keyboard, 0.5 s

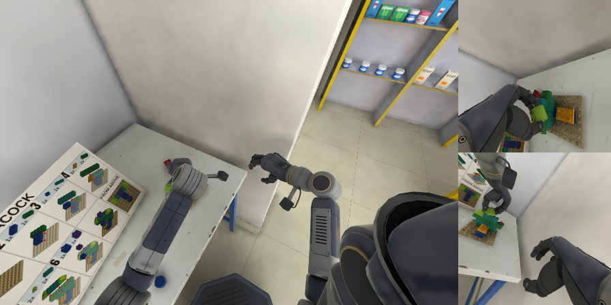R 105 565 373, -31 89 33, -61 -45 66, 46, tips 15 16 124, 23 77 126, 6 77 125, -10 40 66, -21 39 59. L -165 583 356, -28 96 3, 23 10 -97, 26, tips 15 -27 124, 24 -68 125, 6 -68 125, -10 -43 55, -22 -42 51. Base. Head -15 50. Camera 711, 0 77 64, 100 0 0

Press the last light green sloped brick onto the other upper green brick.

L> a9 r11 w54 k3 q30 l1 x15
